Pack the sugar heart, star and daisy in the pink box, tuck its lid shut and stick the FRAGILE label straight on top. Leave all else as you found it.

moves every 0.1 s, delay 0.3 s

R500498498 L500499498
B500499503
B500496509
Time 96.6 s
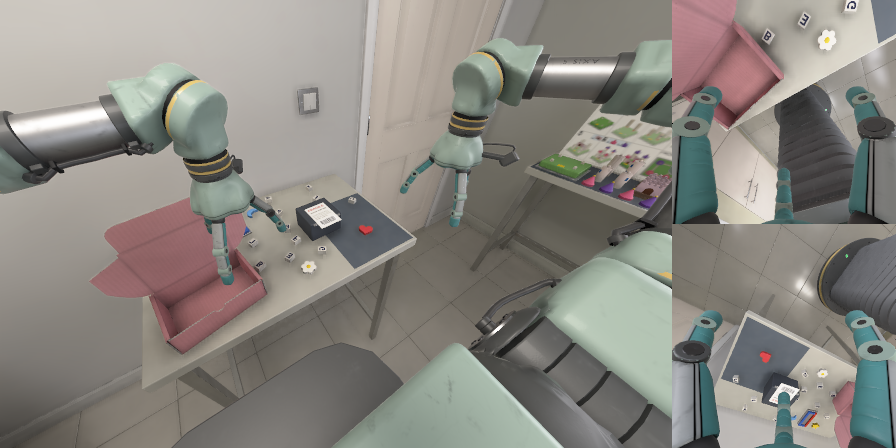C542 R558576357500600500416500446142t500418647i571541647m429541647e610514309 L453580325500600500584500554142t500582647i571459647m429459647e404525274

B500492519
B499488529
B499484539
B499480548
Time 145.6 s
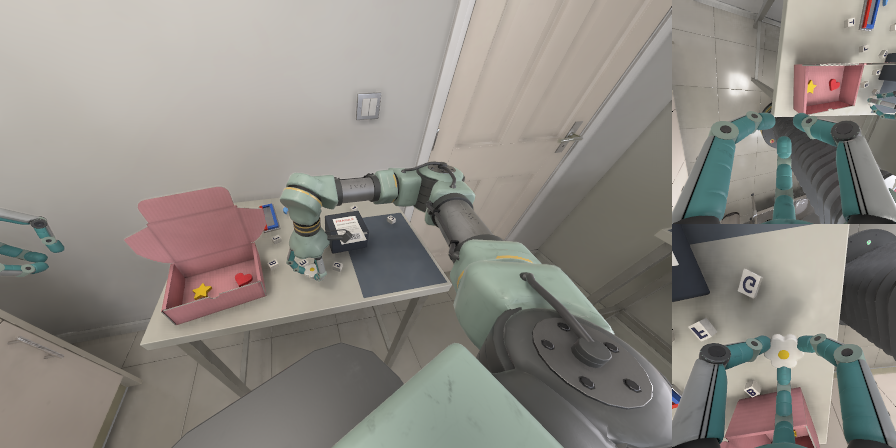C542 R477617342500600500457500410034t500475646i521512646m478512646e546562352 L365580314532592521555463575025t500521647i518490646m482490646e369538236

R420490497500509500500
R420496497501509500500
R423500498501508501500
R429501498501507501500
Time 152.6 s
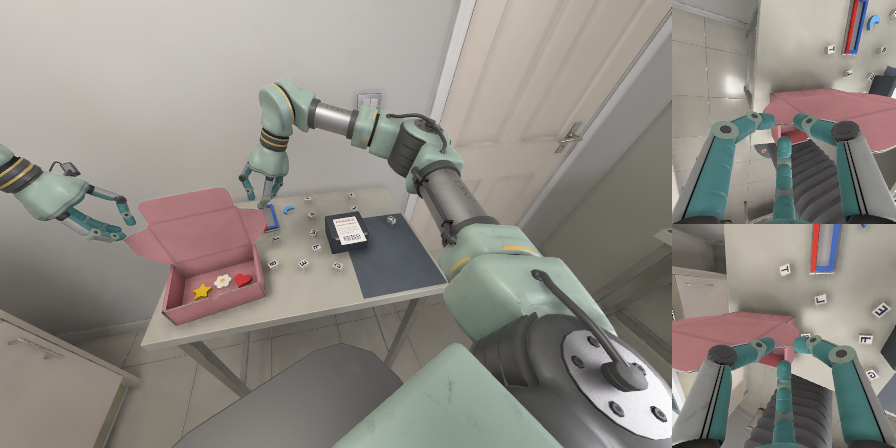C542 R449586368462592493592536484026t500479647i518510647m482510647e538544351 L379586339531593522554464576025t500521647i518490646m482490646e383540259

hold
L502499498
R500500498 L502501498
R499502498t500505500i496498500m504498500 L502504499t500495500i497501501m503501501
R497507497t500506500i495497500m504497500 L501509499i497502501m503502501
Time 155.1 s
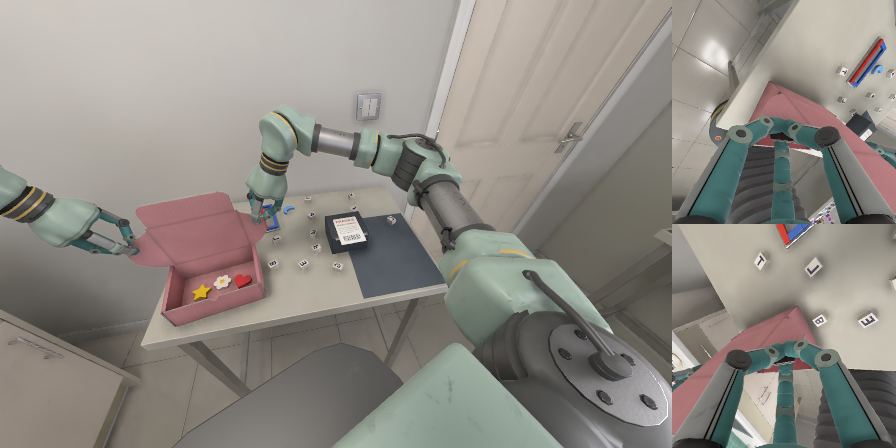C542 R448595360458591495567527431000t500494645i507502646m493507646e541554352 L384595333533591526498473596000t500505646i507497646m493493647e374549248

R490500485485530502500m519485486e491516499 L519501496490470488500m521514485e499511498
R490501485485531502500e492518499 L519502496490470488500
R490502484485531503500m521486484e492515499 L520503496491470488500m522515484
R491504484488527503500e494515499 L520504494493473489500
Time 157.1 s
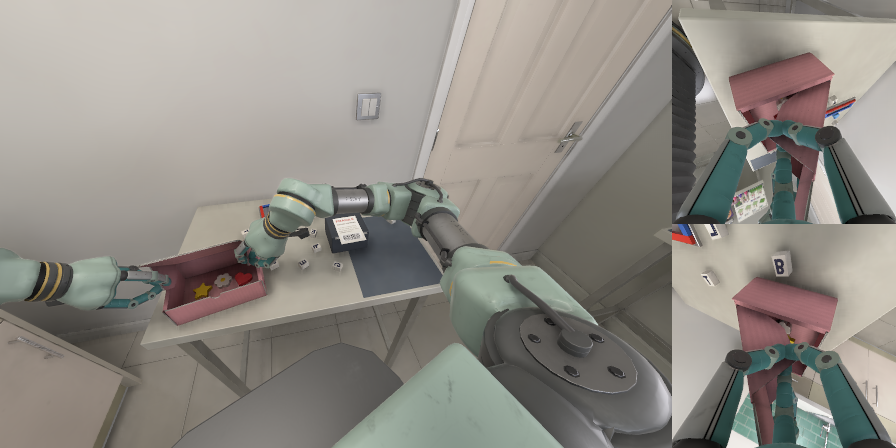C542 R447609338442581512497513401001t500495645i505504645m488507649e547575350 L400609319532580550428486568001t500504645i504495645m488493649e364570221

Lt500493495i490508492m518511487
Lt500506499i503500498m505503494
Lt500515501i512495501m496498497
Lt500516502i513494502m494496498
Lt500515503m494495499
Lt500509502m496497500
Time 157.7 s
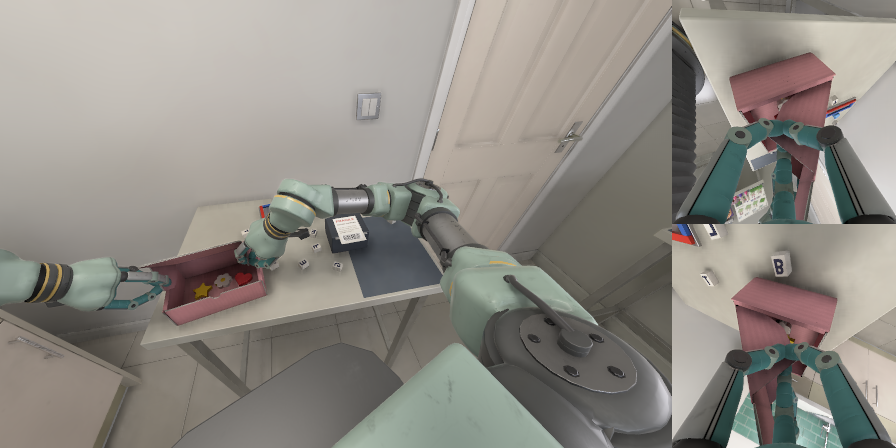C542 R447609338442580512497513401001t500495645i505504645m488507649e547575350 L400609319533580550428487568004t500507644i506495644m487493648e364570221

Lt500506502m499499501
Lt500503501
Lt500501500
Lt500499500
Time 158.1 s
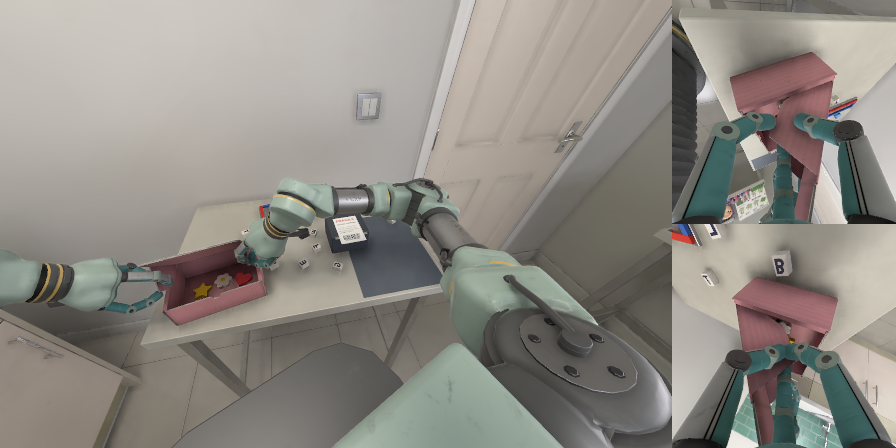C542 R447609338442580512497513401001t500495645i505504645m488507649e547575350 L401609319533580550428487569028t500524647i518490646m482489646e365570221

L500499499t500498500
L499499498t500495498i495503498m506504497
L499498496t500490496i490506495m511507495
R500500499 L499497494t500490496i489506495m511506495
Ri483489487 L500494489t500497499i496502499m503502499
L499491484i499501500
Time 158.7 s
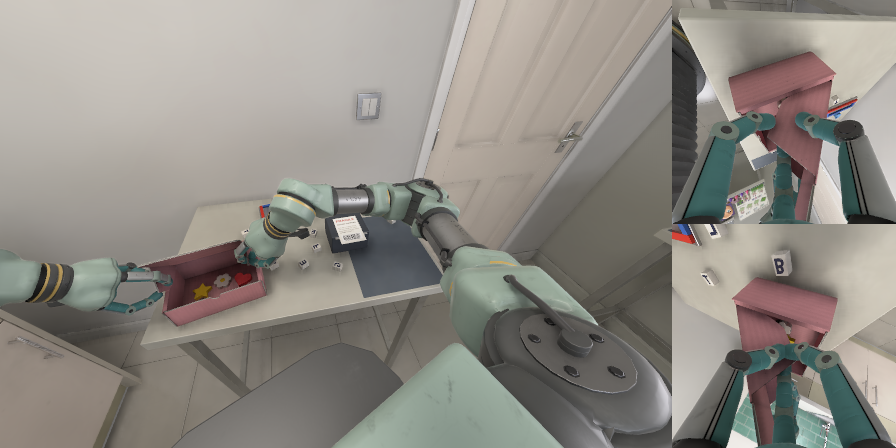C542 R447609338442580512497513401001t500495645i505504645m488507649e547575350 L400609319533580550428487569019t500520645i514492645m487492645e364570221

L495488478t500502501
L489486474499500501500t500501500i499501499
L484478473498502504500t500496498i494503497m509504495
L484468475496505507500t500490496i488506493m518509490
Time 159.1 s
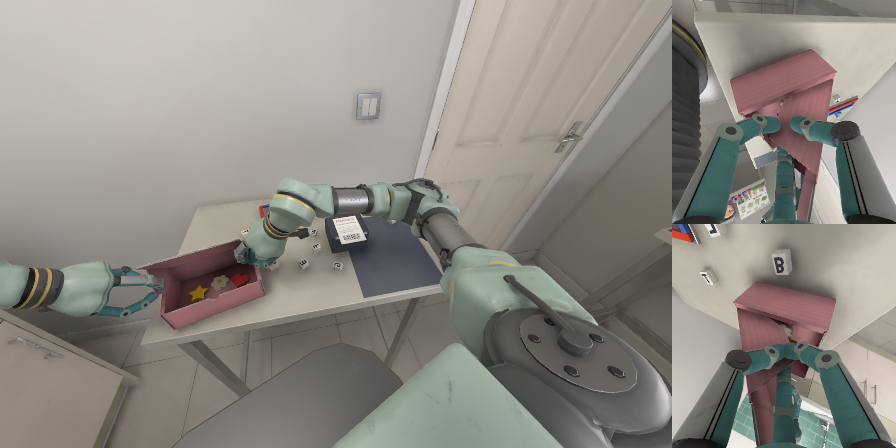C542 R447609338442580512498513401000t500495645i506503645m489506649e547575350 L400607314533580550429487569015t500517645i512494644m486493645e363569217

R503500502500501500500 L491454481494508511500t500489495i487507492m525513485
L501442487493510515500t500493497i492505495m529514484
R508502505m530481480 L516436497492513516500t500497498
L529438505492514516500t500503501i504499502m522507490
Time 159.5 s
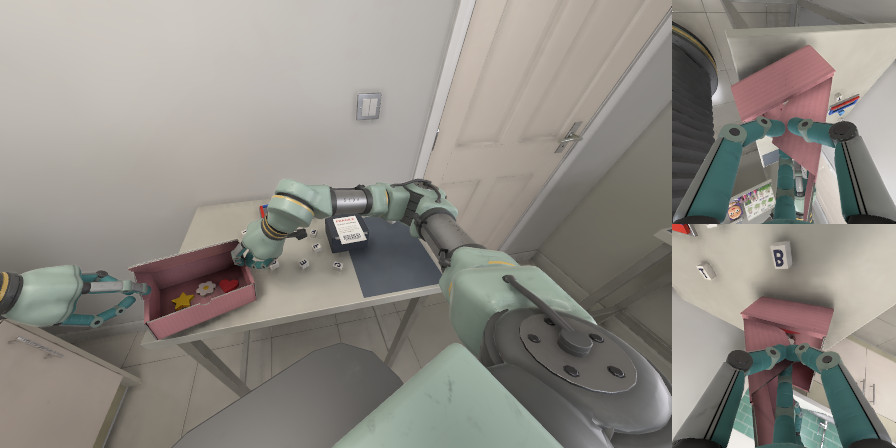C542 R445608337441580511499513401004t500497644i503507645m484511651e546576350 L397599306530584545433485573011t500510642i503498639m475490649e363562213

L541446514493515515500t500509504i511495506m513501495
Rt500506497i491490493m528484485 L549456519493515514500t500509504i511495506m511500496
Rt500498500i500495499m517490492 L554469523494515512500t500502501i502499501m519505492
Rt500498500i499498499m507496496 L556482525494514510500t500490496i489507493m522510488
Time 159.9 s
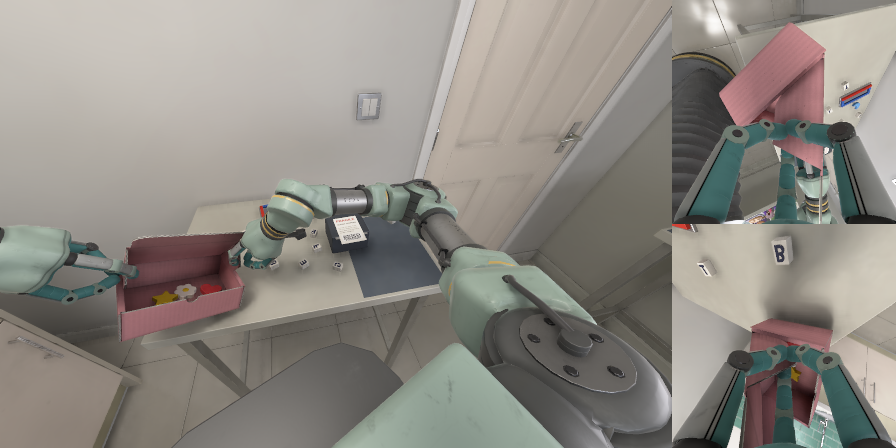C542 R445608337440579511499513401006t500497644i503507645m481511651e547576350 L405581308518593532449481584013t500512642i505496641m476492649e366544228

Rt500505497i491494495m514493492 L546494522495512508500t500487495i485509491m518510490
Rt500513493i484490489m522488486 L533498516496508506500
Rt500515492i482489487m524487484 L519501508498505503500t500494498
Rt500515491m524488484 Li489505494m511505494
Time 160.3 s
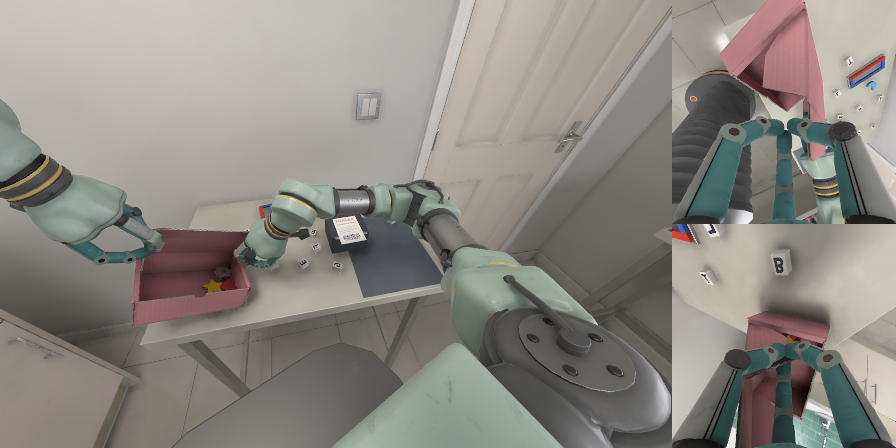C542 R447609338441580511497512401002t500493646i506504646m489505648e548576350 L422572316510597523466482592000t500509641i506498641m495498641e376532247

Rt500516491
Lt500500501i495502498m505502498
Lt500506503i503498502m497498502
L504504500t500506503i504497503m496497503
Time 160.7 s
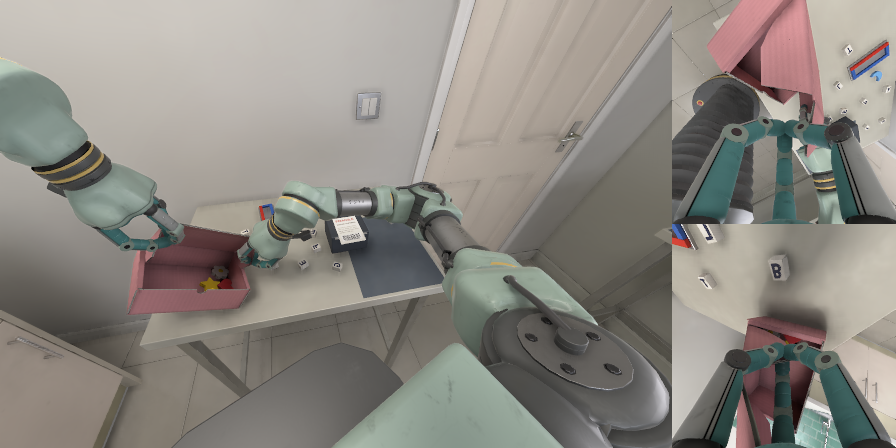C542 R448610339440580511497511401000t500493646i504504645m489504648e549577349 L426571318508597522469482593000t500509642i506498642m495498642e380529251

Li503498502m497498502
Lt500503502i499500500m500500501
Lt500497499i491505495m509505495
Lt500492496i484509489m516509489
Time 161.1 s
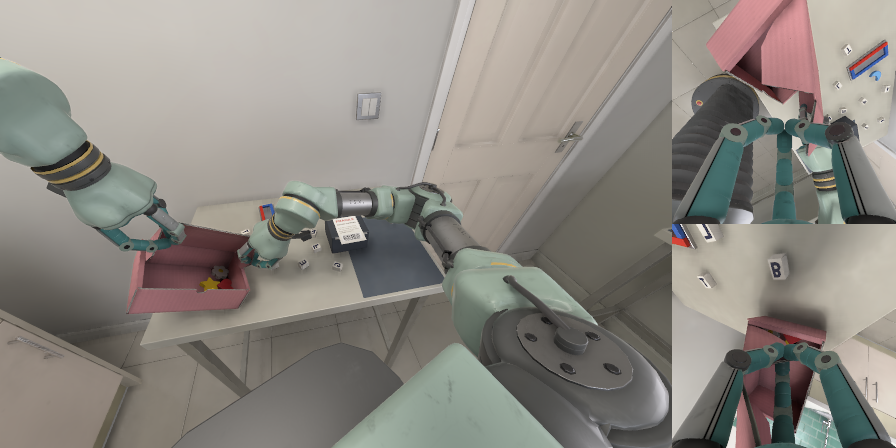C542 R448610339440580511497511401000t500493646i504504645m489504648e549577349 L426571318508597522469482593004t500510643i509495645m491496644e379529251

Lt500492496m515508490
Lt500499500i493503496m507503496
Lt500506504i502498502m498499502
Lt500507504i503498502m497498502
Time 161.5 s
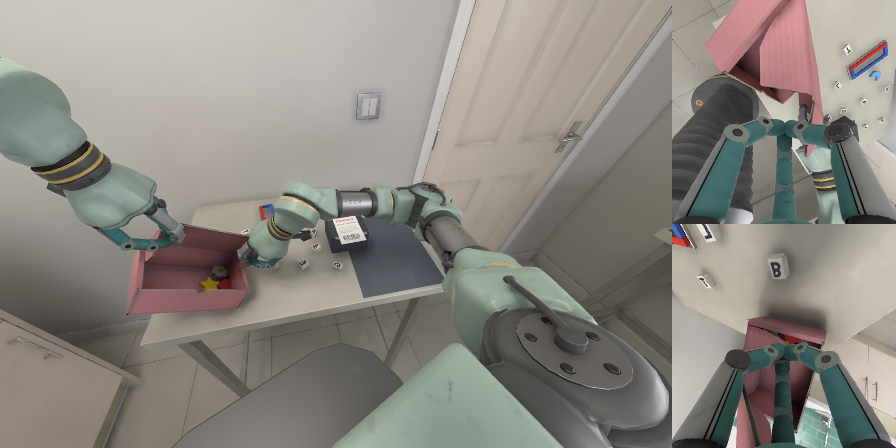C542 R448610339440580511497511401000t500493646i504504645m489504648e549577349 L426571318508597522469482593000t500508641i506497643m494497643e380530251

Lt500506503m498499501
Lt500503502i499500500m501500499
Lt500497499i491505495m509505494
Lt500491496i485509490m516509490
Lt500493497i487507491m514507491
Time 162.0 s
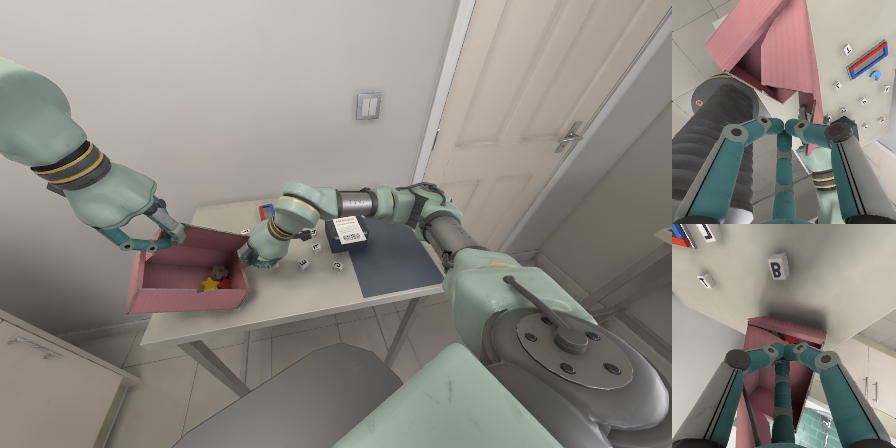C542 R448610339440580511497511401000t500493646i504504645m489504648e549577349 L426571318508597522469482593003t500510643i508496644m492496644e379529251

Lt500500501i496502498m505502498
Lt500506503i502498501m498499501
Li502499501m498499501
hold
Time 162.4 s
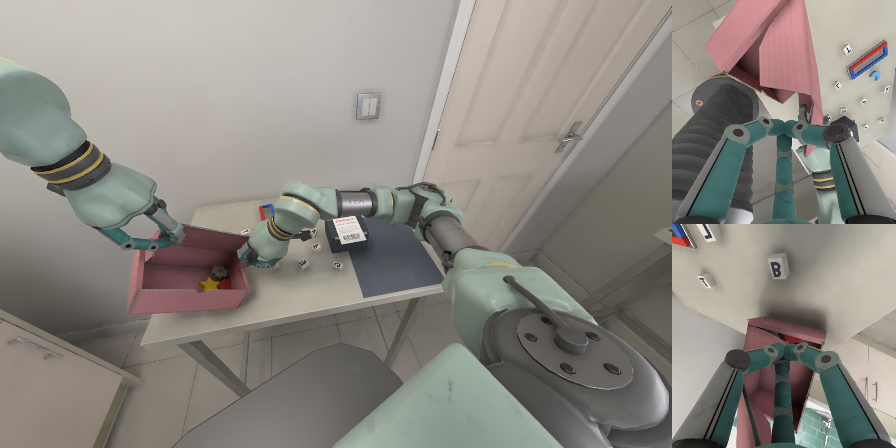C542 R448610339440580511497511401000t500493646i504504645m489504648e549577349 L426571318508597522469482593000t500508642i506497643m494497643e380529251

Lt500503501i499501499m501501499
Lt500496499i491505495m509505495
Lt500491496i484509490m516509490
Lt500493497i486507491m514508491
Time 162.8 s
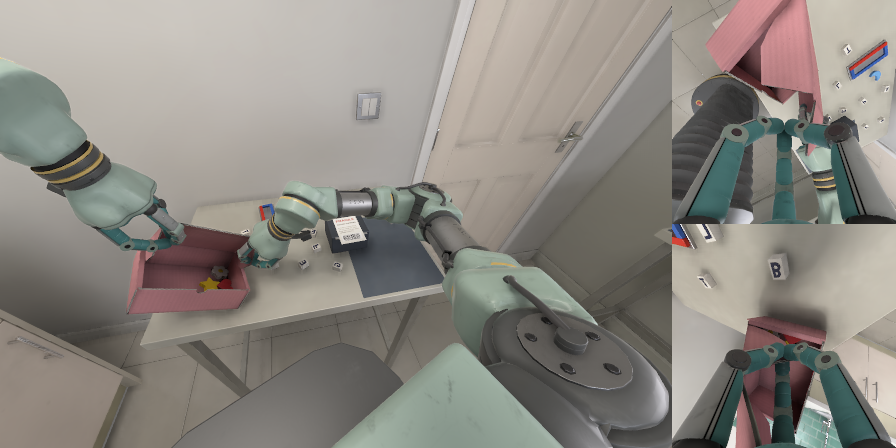C542 R448610339440580511497511401000t500493646i504504645m489504648e549577349 L426571318508597522469482593002t500510643i508496644m493496644e379529251

Lt500500501i495502497m505503497
Lt500506503i502499501m498499501
Li502499501
hold
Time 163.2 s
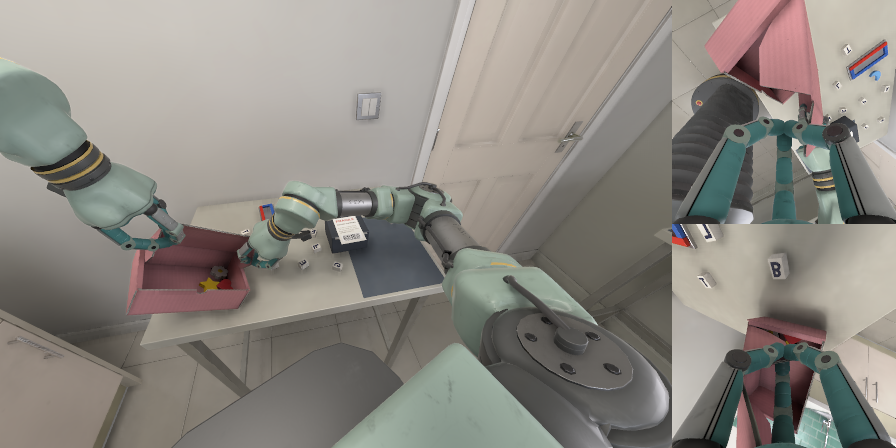C542 R448610339440580511497511401000t500493646i504504645m489504648e549577349 L426571318508597522469482593000t500508642i506497643m494497644e380529251

Lt500503501i499501499m501501499
Lt500496499i491505495m509505495
Lt500491496i484509490m516509489
Lt500493497i486507491m514508491
Lt500500501i495502497m505503497
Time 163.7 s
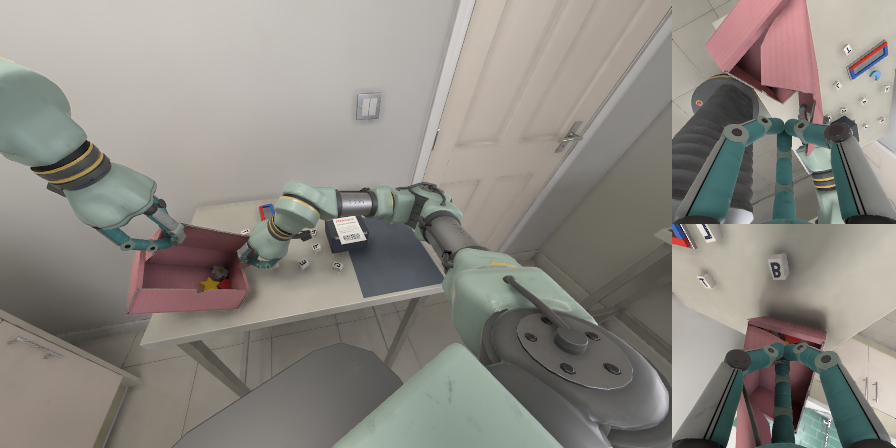C542 R448610339440580511497511401000t500493646i504504645m489504648e549577349 L426571318508597522469482593001t500509643i508496644m493496644e380529251

Lt500506503i502499501m498499501
Li502499501
hold
Lt500503502i499500500m501501500
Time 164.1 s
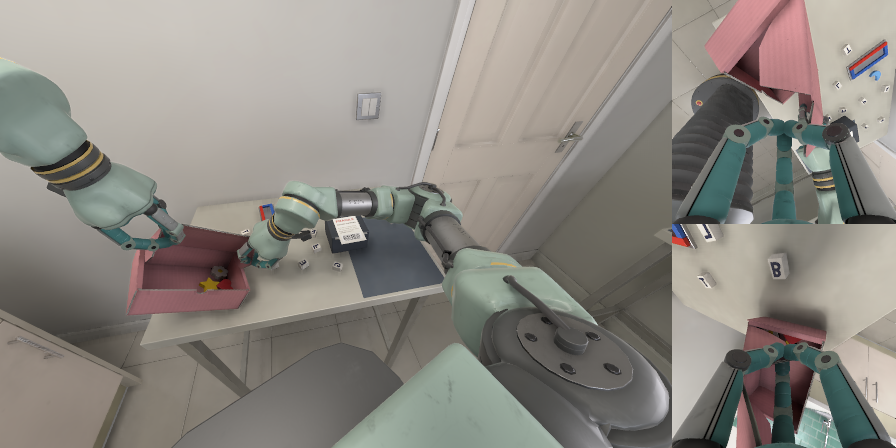C542 R448610339440580511497511401000t500493646i504504645m489504648e549577349 L426571318508597522469482593000t500508643i506497644m494497644e380529251

Lt500497499i492505495m509505495
Lt500491496i485508490m516509489
Lt500494498i488506493m512507492
Lt500502501i497501498m503502498
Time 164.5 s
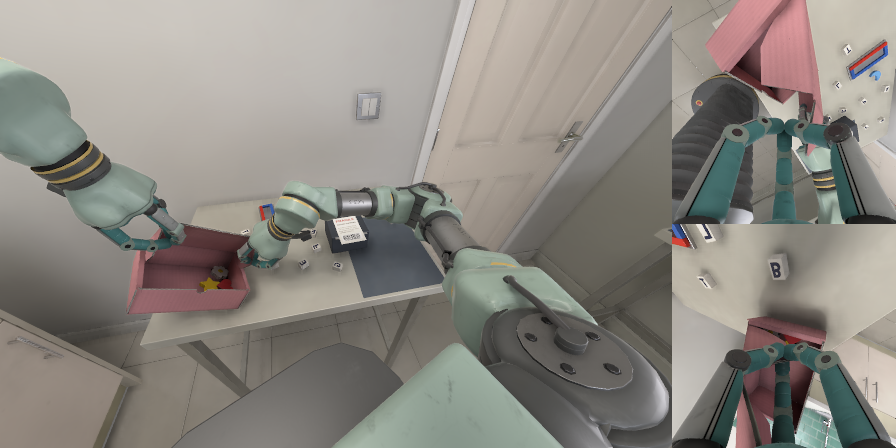C542 R448610339440580511497511401000t500493646i504504645m489504648e549577349 L426571318508597522469482593000t500508643i507497644m494497644e380529251

Lt500506503i502499501m499499501
hold
Lt500504502
Li499500500
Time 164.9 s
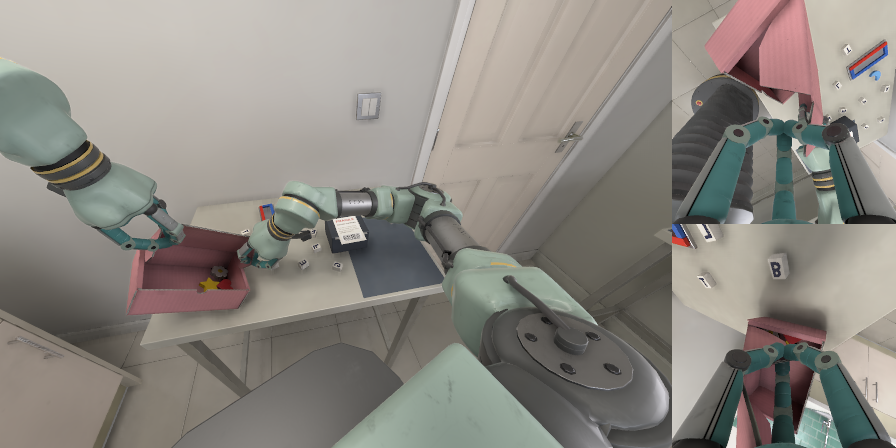C542 R448610339440580511497511401000t500493646i504504645m489504648e549577349 L426571318508597522469482593000t500508643i507496644m493497644e380529251

Lt500497499i492505495m508505495
Lt500492496i485509490m515509489
Lt500491496i484509489m516509488
Lt500498500i493504496m507504495
Lt500505503i501499501m499499501
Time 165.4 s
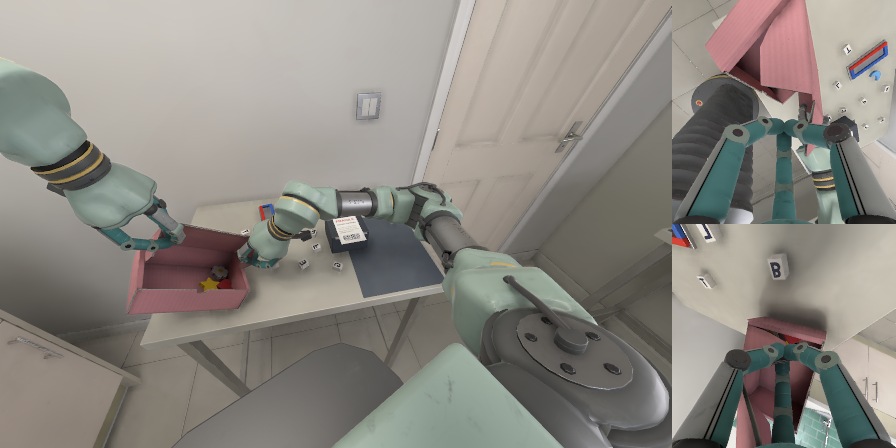C542 R448610339440580511497511401000t500493646i504504645m489504648e549577349 L426571318508597522469482593000t500507642i506497644m494497644e380529251

Lt500506503i502499501
hold
Lt500504502
Lt500500501i495502497m505503497
Lt500495497i488507492m512507492
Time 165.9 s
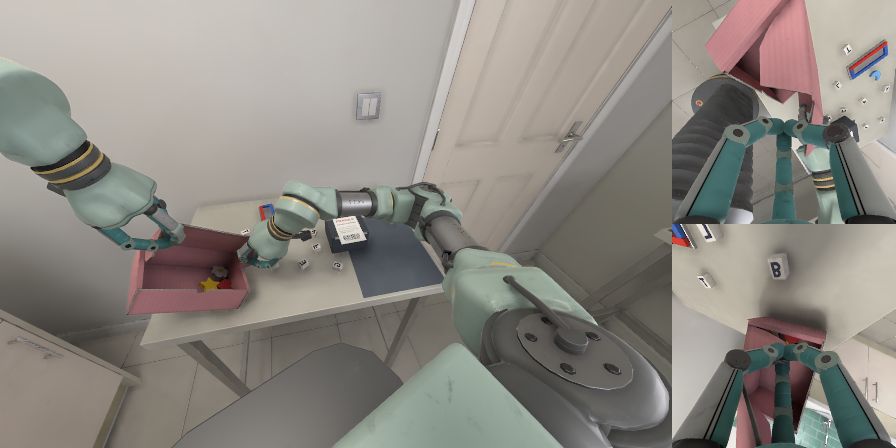C542 R448610339440580511497511401000t500493646i504504645m489504648e549577349 L426571318508597522469482593001t500509643i508496645m493496645e380529251

Lt500490495i483509489m517510488
Lt500498500i492504496m508505495
Lt500505503i501499501m499499501
hold
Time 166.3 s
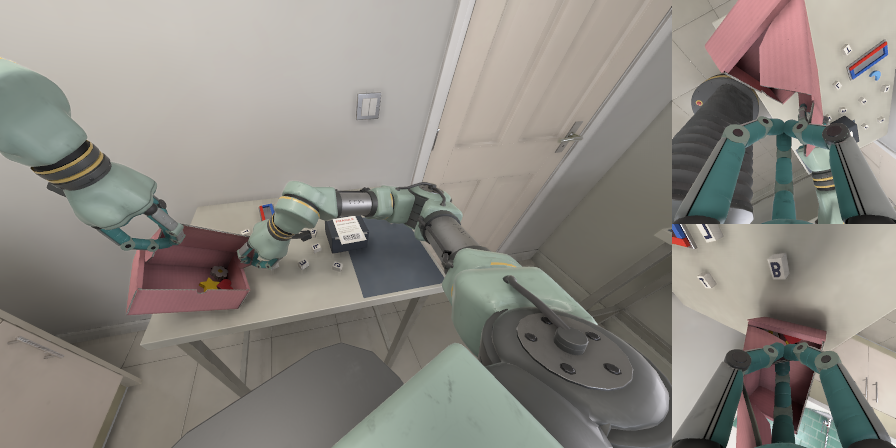C542 R448610339440580511497511401000t500493646i504504645m489504648e549577349 L426571318508597522469482593000t500507642i506497643m495497644e380529251

hold
hold
hold
Lt500497499i491505495m509505494
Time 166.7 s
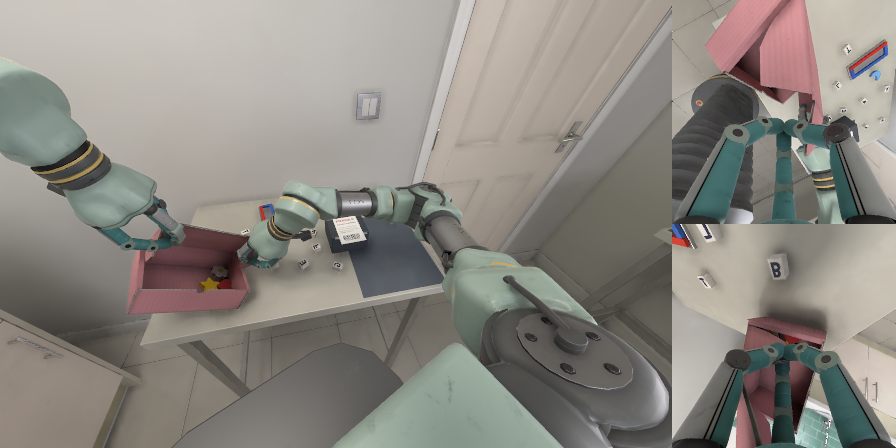C542 R448610339440580511497511401000t500493646i504504645m489504648e549577349 L426571318508597522469482593001t500509643i508496645m493496645e380529251

Lt500491496i484509490m516509489
Lt500494497i487507492m513508491
Lt500501501i496502498m504503498
Lt500505503i501499501m499500501
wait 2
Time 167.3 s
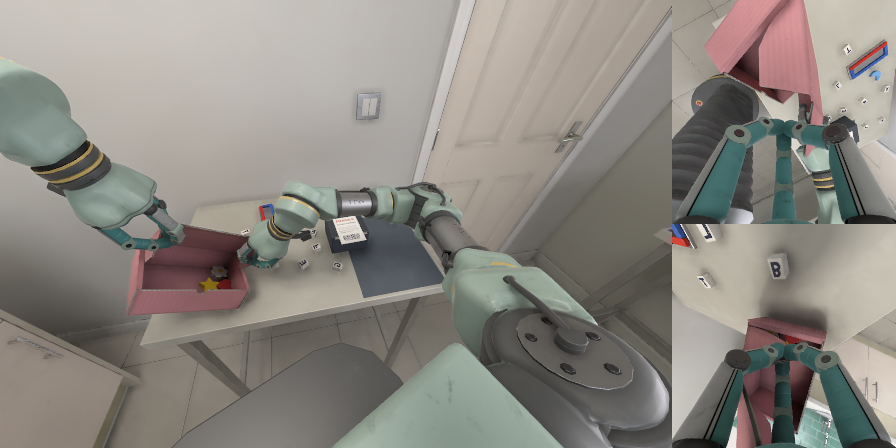C542 R448610339440580511497511401000t500493646i504504645m489504648e549577349 L426571318508597522469482593000t500507642i506497644m494497644e380529251

Lt500503502i499501499m501501499
hold
Lm502501499
Li498501499
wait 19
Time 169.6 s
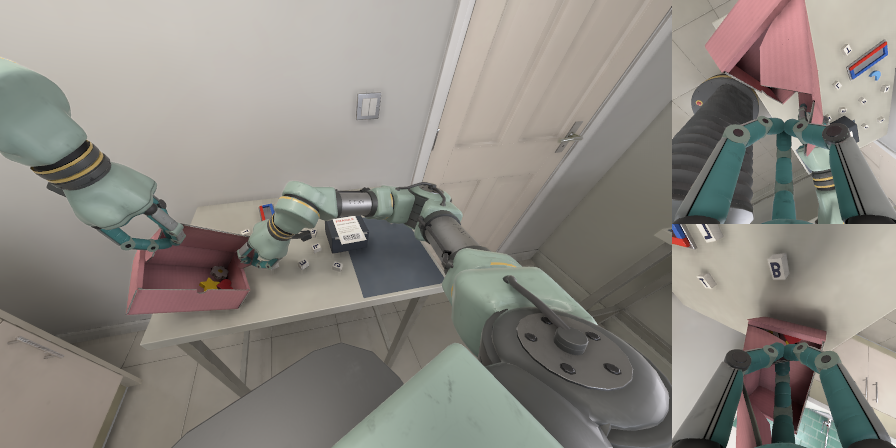C542 R448610339441580511497511401000t500493646i504504645m489504648e549577349 L426571318508597522469482593001t500509644i508496645m493496645e380529251

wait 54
R496493497
R495493497 L502505498
R494492496 L499505497499501499500
R493491495503498498500 L494506494500501497500
R491490494 L490507492501501496500
R490490493503497498500 L486508490502501495500
R489489493502497499500 L483509489502501495500
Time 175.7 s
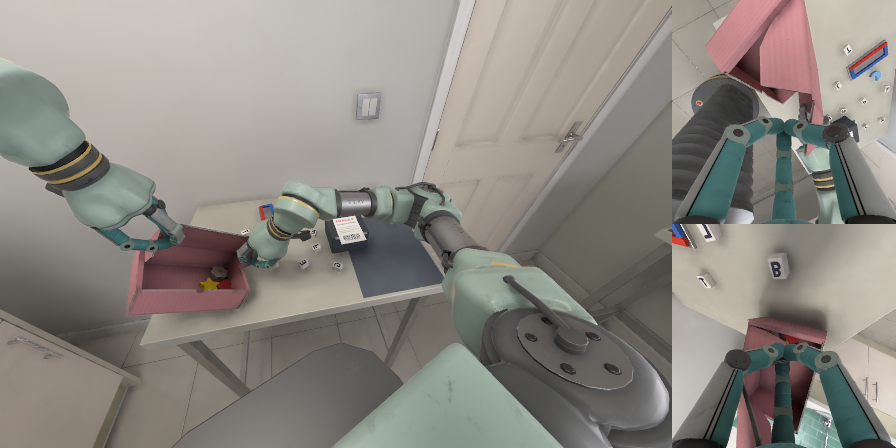C542 R447610338440580511497511401000t500493646i504504645m489504648e548577349 L425571318509597522469482593001t500509644i508496645m493496645e378530249

R489490492502497499500 L481510488502501494500
R489490492502497500500 L479509487503501493500t500496499i492504496m509505495
R489492493502497500500 L477508485504501493500t500489494i485508490m515509489
R489493493501497500500 L475508484504500493500t500487493i483509488m517509488
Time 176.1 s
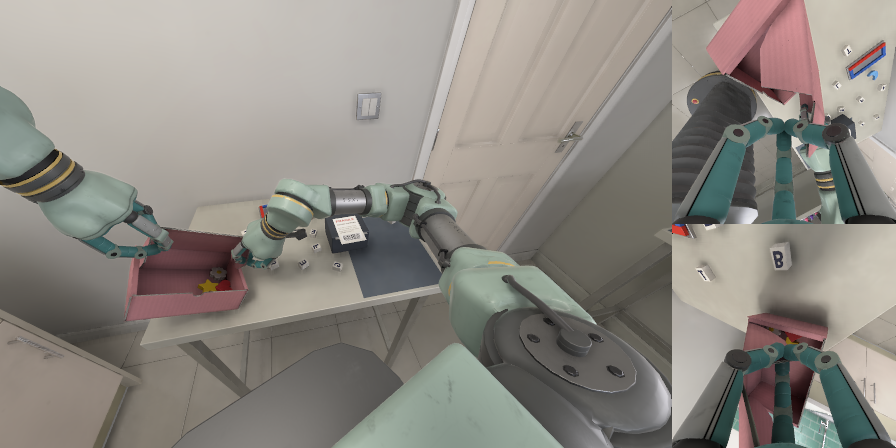C542 R444608337441580510499512401000t500494646i504504645m489504648e544575350 L420573315515596525468481593001t500510644i507496645m493496645e373535242

R489495493501497500500 L475509484504500493500t500494497i490505494m510505494
R489496492 L475510484504500492500t500501501i499500500m501500500
R489497492500498500500 L475513484504500492500t500502501i500499500m501500500
R489498491500498500500 L476514484504500492500t500504501i503498501m497499501
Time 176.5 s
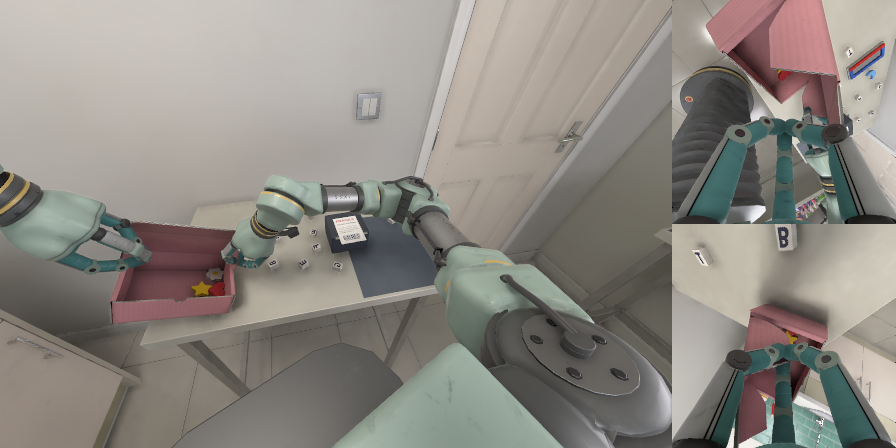C542 R440606335441580509503513401000t500494646i504504645m490505648e540574350 L413576310523593530467479592000t500508644i506498644m495498644e367542231

R490499491500497500500 L477515483504500493500t500500499i499500500m501501499
R491501491500497500500 L478516483504500493500t500494497i491504495m509505495
R491501492 L479517483504500493500t500487494i484508490m516509490
R491502492500498500500 L481517484504500493500t500487493i483509488m517509488
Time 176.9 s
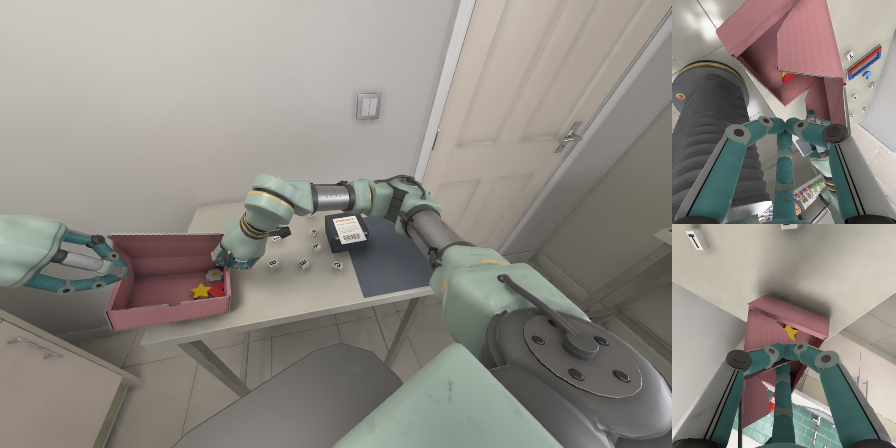C542 R436605332441580508506514401000t500494646i504503645m489505648e535573350 L403582304533588535465477591003t500512645i508497645m493497645e363550219

R492502492500498500500 L483517485504500494500t500494497i491505494m509505494
R493502493500497501500 L484517487503500494500t500501501i499500500m501500500
R494502494 L486516488503500495500t500502501i501499500m500499500
R495503495499498501500 L487515489503500495500
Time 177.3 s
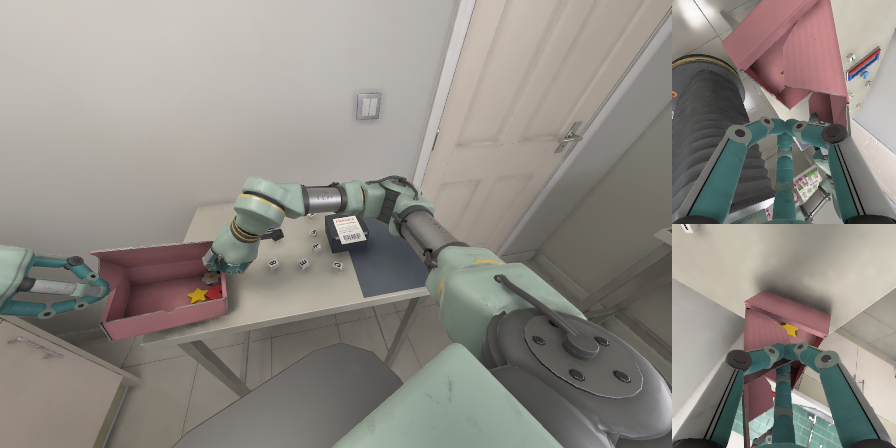C542 R433606329441581506508514401000t500494646i505503645m489505648e531574350 L396588298540583539463476590000t500508644i506498644m495498644e362557208

R495502495i483490487 L489514489503499496500t500500501i503498501m497498501
R496502495499498500500 L489513490502499496500t500497499i496502498m504502498
R496502496 L492510493501500497500t500491495i488506493m512507492
R498502497 L495507495501500498500t500487492i482510488m518510487
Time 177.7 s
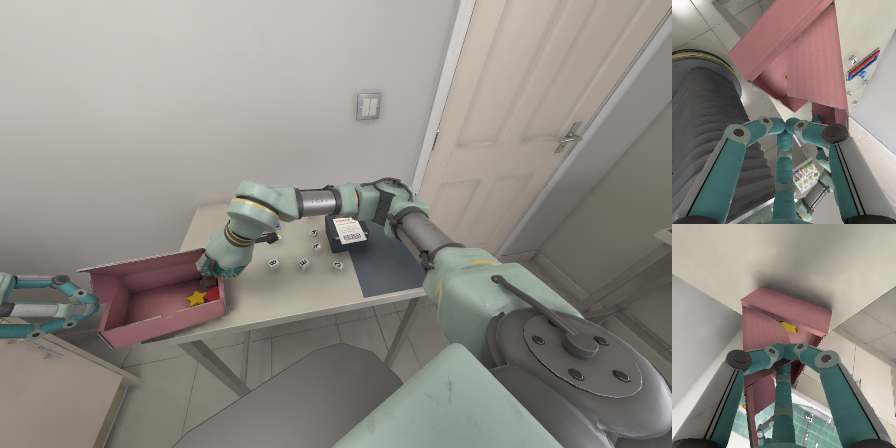C542 R430607327441580505510514401000t500494646i505503645m489506648e529575349 L391593295545579542462475589002t500510645i508497645m493497645e362561201

Lt500491495i487507492m514508491
L500500498t500498499i496502498m505503497
Lt500502500i501499500m500500501
Lt500502500i501499500m500500499
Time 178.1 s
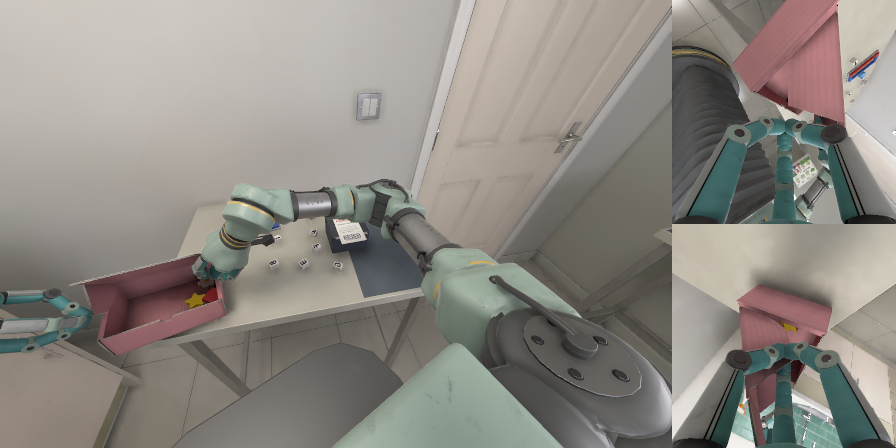C542 R429607326441581504512513402000t500494646i505503645m489506648e528575349 L388597293547577543460475588000t500508644i506498644m495498644e362563197

Lm500500499
Lt500497499i496502498m504502497
Lt500491496i489506493m511506493
L502498501t500486493i483509489m517509488
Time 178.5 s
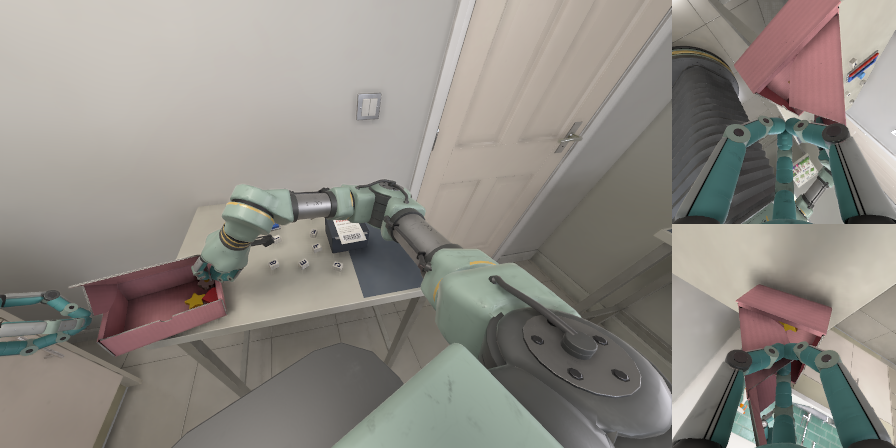C542 R429607326441581504512513402000t500494646i505503645m489506648e528575349 L388597292547577543460475588002t500511645i508497644m493497644e362563197

L502498502t500493497i491504495m510505495
Lt500501500i500499500m501500500
Lt500502501i501499501m500500501
hold
hold
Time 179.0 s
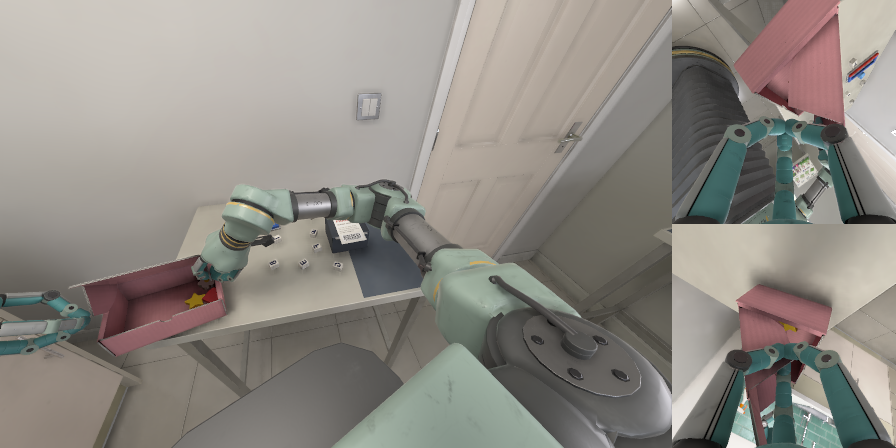C542 R429607326441581504512513402000t500494646i505503645m489506648e528575349 L388597293547577543460475588000t500508645i506498644m494498644e362563198

R502499500 Lm500500499
R503499501500500500500 Lt500502500i502498500m497498500
R506499503501501500500 Lt500505501i506496501m493496501
R509499504501501499500 L501497500t500506501i507495502m492495502
R513499507501502499500 L501493500499500501500
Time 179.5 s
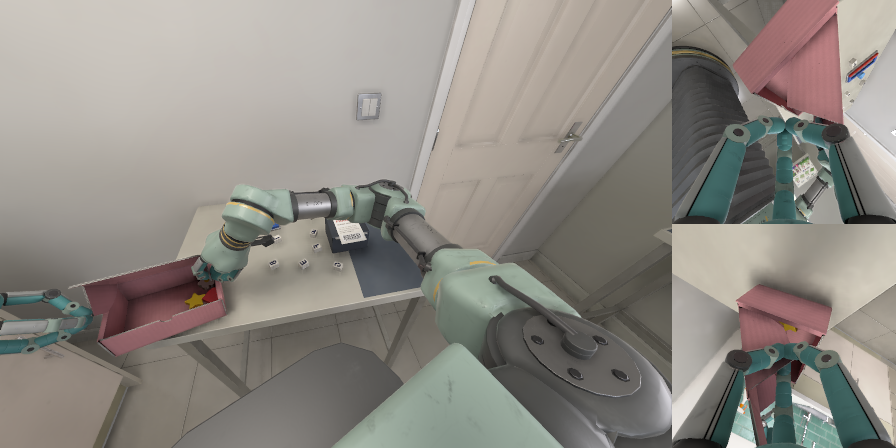C542 R429608326441581504512513402000t500494646i505503645m489506648e528575349 L388597293547577543460475588003t500511645i508497645m493497645e362563198

R515500508501502498500 L502485501498500503500
R518500510502503497500 L503469503496501508500i501499500m499499500
R519500511503503497500 L507455505493501512500
R520499511503504497500 L516447511492501514500
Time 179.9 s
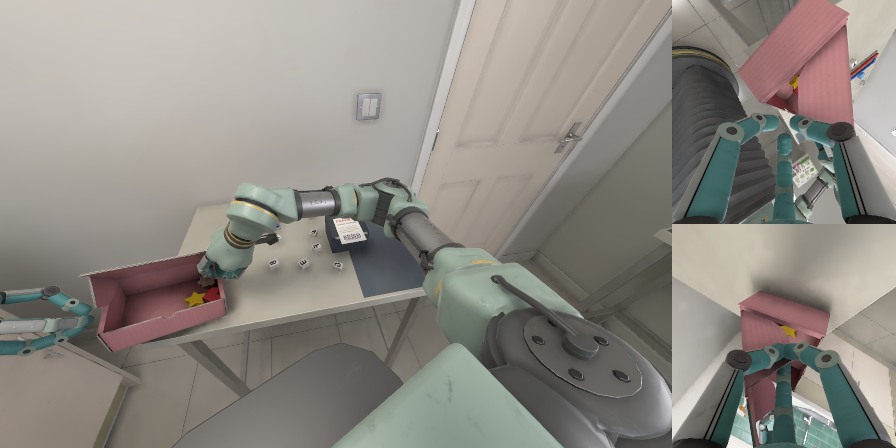C542 R433608328442581506510515402000t500494646i505503645m490505648e531574350 L388595293546578543460475588017t500517646i515492647m485492647e362562199

R521499511503504497500 L528449518492501515500t500496500i496502500m504502500
R521499511502504497500 L539455525492501514500t500495500m505502500e510457557
R520499511502503497500 L545461528493502514500t500495500i496502500m505502500
R518500510502503497500 L550473529493501513500t500499500i499500500m502501500
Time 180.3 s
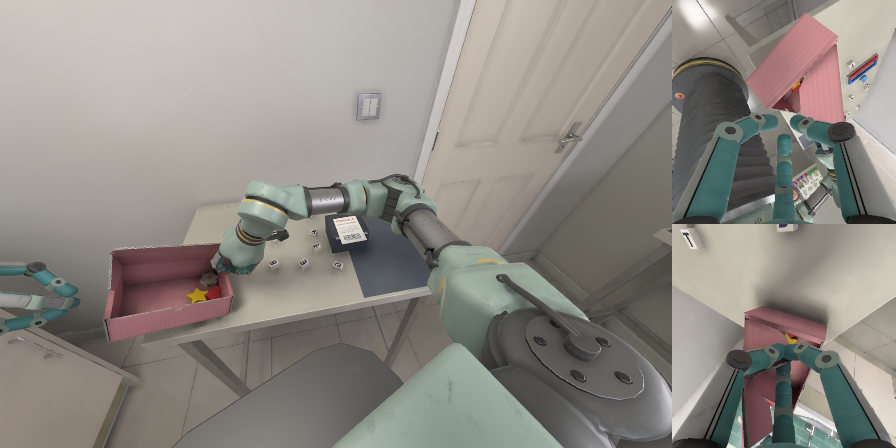C542 R439608333446583512506518402000t500494646i504504645m490505647e535572351 L392580296535587535465477591017t500516647i514492647m486492647e362551210

R515500508502502497500 L554486530494501512500t500495498i493504497m506504497
R512500506502502498500 L557499530494501512500t500498500i497502500m502501500
R509500504 L556505529495502511500t500495498i494503497m506504497
R506501503501501499500 L547506524496502509500t500491495i488506492m512507492
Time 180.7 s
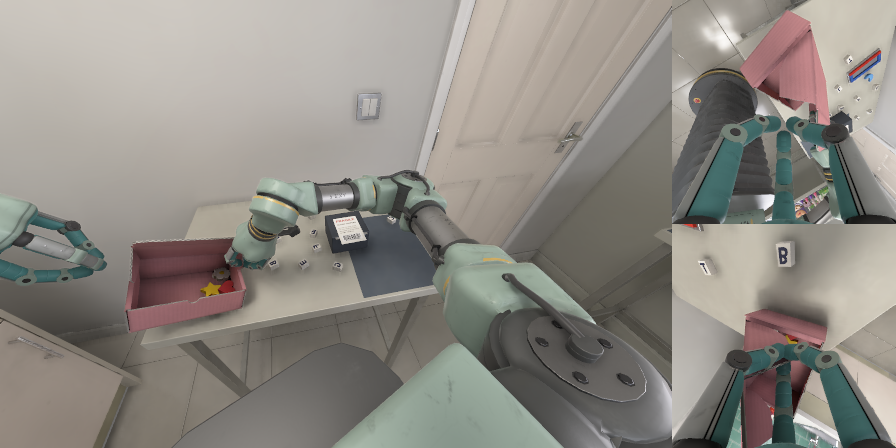C542 R445608337449585516503520402000t500494646i504504645m490505647e540570351 L410570308519595526470481593004t500510646i509495646m492495646e368537230

L534505517498501506500t500499500i497502499m503502499
L519503509i498502499m502501499
Ri484489488 L507502503500500501500i498501500
L501500500t500502501i501499501m499499501
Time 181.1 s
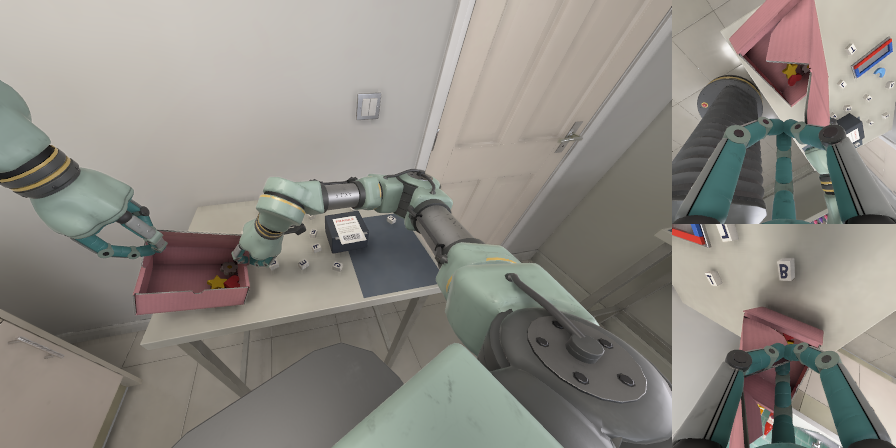C542 R447608338449585517502521402000t500494646i504504645m489504647e542570351 L424572315510597521474482595000t500507644i506496645m494496645e377531248

Lt500502501
hold
Rt500513493i486490490m521490487 Lt500502501
Rt500510495i490492493m518492490
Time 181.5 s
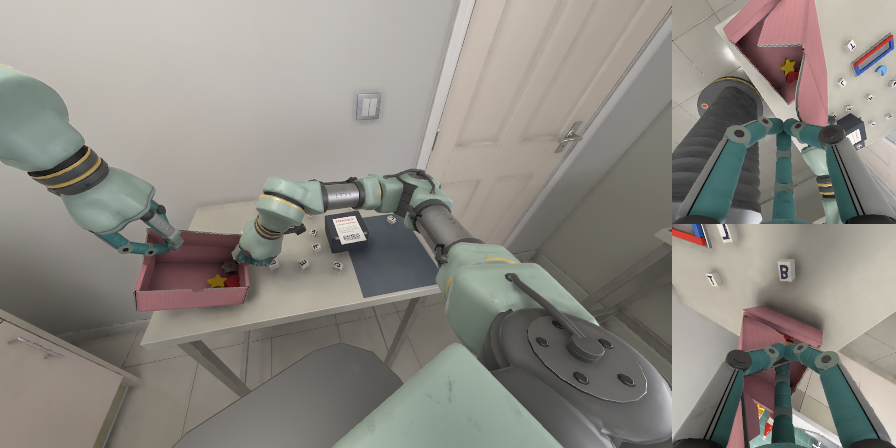C542 R447608338450585517502521402000t500494646i504504645m489504647e542570351 L426572317509597521474482595002t500508646i508495646m492495647e379531251

Rt500508496i492494495m515494492 Lt500503502
Rt500507497i494495496m513495493
R500499499t500506497i495496497m512496494
R498499498t500505497i496496497m511496494
R496498497t500505498i497497498m510497495
R494498497t500504498
R492497496i498497498m509497496
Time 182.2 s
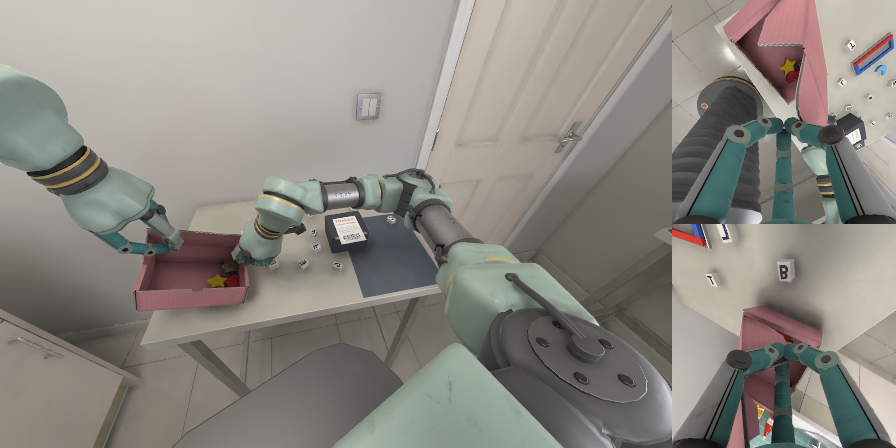C542 R447608338450585517502521402001t500493646i504504646m488504648e541570351 L426572317509597521474482595003t500509647i508495646m492495647e379531250

R490497495
R489497494t500503498 L499499498t500499499
R489498494m509498496 L496499497
R489500493 L493499496
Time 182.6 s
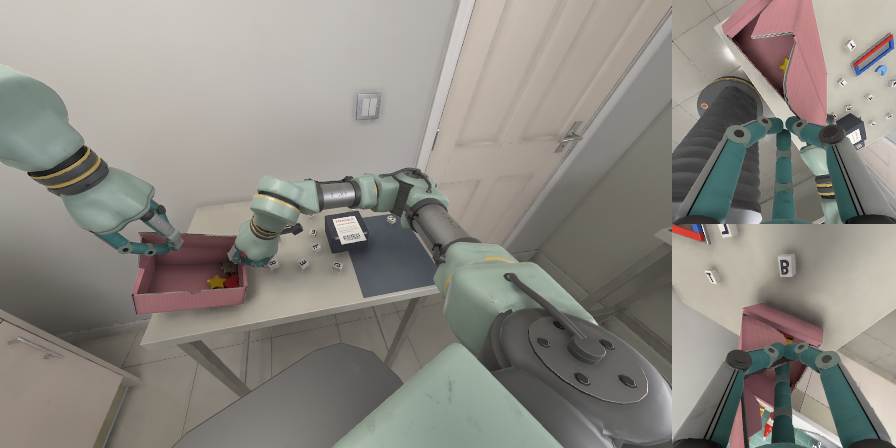C542 R444607337450585517502521402002t500493646i505505646m488504648e538569351 L426572317509597521474482595004t500511648i508495646m492495647e379531250

R489501493t500503499 L490499495500501500500
R489501493 L487499494
R490502493 L486499494
R491502494e489497499 L485499494500501500500
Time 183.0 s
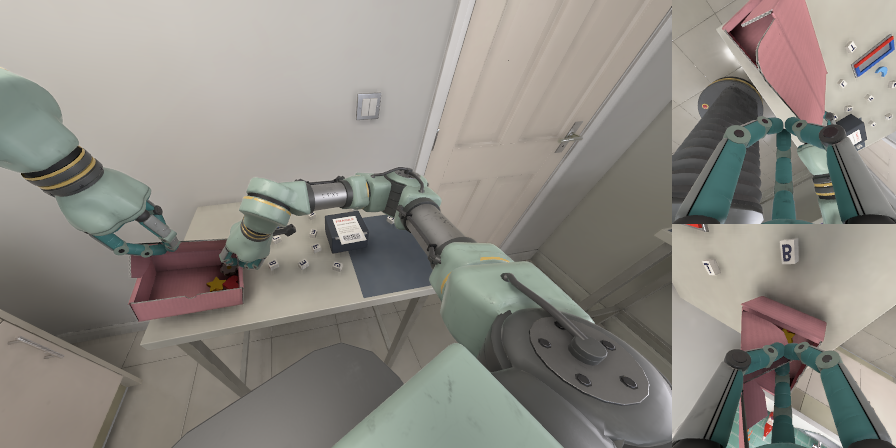C542 R441607335450585517502521402002t500493646i505504645m488504648e534569351 L423572316509597521474482595003t500510647i508495646m492495647e378531249

R492503494e488499498 L486499494
R492502495 L486499494
R493502495i498498499m509497496 L486500494499501500500
R495502496 L487500494
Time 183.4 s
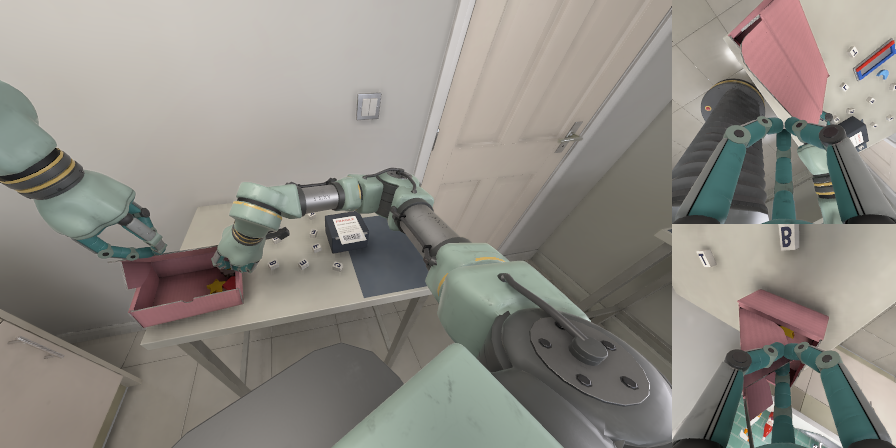C542 R437608333450585517502521402002t500493646i505504646m488505648e530568350 L418573314509597520475482595003t500510647i508495646m492495647e375531245

R496501497 L489500495
R498501497 L493499496
R499500498 L497499498
R500500498500500500500
